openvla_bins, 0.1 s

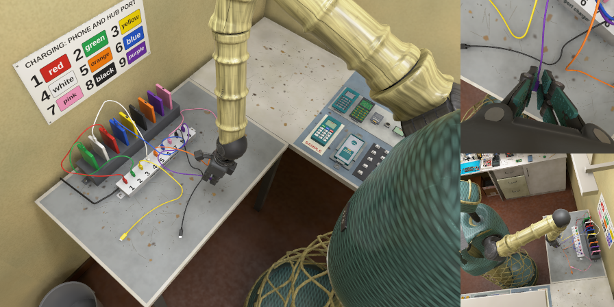R -63 76 1171, -29 44 85, 36 -77 53, 12. Camera 1117, 7 -53 -84

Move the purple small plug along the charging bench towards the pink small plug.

134 126 142 128 126 124 21
